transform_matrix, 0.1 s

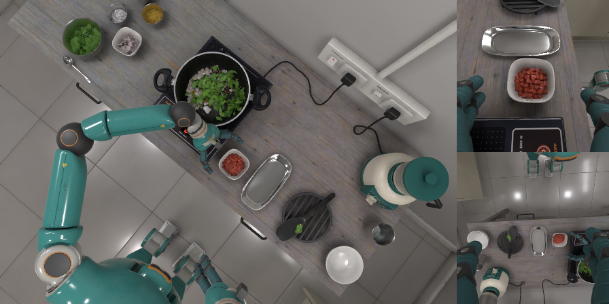R 352 -117 500, 0 0 -100, 0 100 0, 126, tips 0 -75 146, 12 74 147, -12 74 147. L 579 87 119, -3 -64 -76, -100 6 0, 123, tips 0 71 145, 12 -70 146, -12 -70 147. Camera 528 27 1213, 6 5 -100, 63 -78 0
right matrix: -1.000 0.001 0.000 0.352 0.001 1.000 0.001 -0.117 0.000 0.001 -1.000 0.500; gripper: 0.126; thumb: 0.000 -0.075 0.146; index: 0.012 0.074 0.147; middle: -0.012 0.074 0.147
left matrix: -0.047 -0.998 -0.034 0.579 -0.762 0.058 -0.645 0.087 0.645 -0.004 -0.764 0.119; gripper: 0.123; thumb: 0.000 0.071 0.145; index: 0.012 -0.070 0.146; middle: -0.012 -0.070 0.147

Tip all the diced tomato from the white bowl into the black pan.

right matrix: -1.000 0.001 -0.001 0.353 0.001 1.000 0.001 -0.117 0.001 0.001 -1.000 0.499
left matrix: -0.046 -0.998 -0.040 0.578 -0.765 0.061 -0.642 0.088 0.643 0.001 -0.766 0.119; thumb: 0.000 0.071 0.146; index: 0.012 -0.069 0.147
